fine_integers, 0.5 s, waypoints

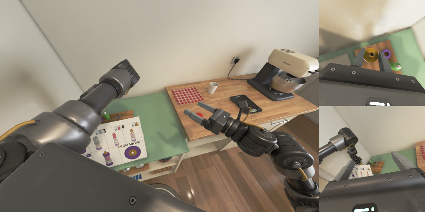R 444 -13 1288, 42 90 -7, 84 -42 -33, 110. L 348 644 1017, -3 58 -81, 100 5 0, 39. Camera 125 27 1615, 63 23 -74, 34 -94 0
44370,-1335,128783,-16613,-6960,-12407,11000,34762,64362,101663,-18096,-19032,-5785,3885

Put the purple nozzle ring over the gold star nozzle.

44376,-1329,128777,-16611,-6959,-12404,11000,35173,65716,105245,-21511,-16086,-3968,5382
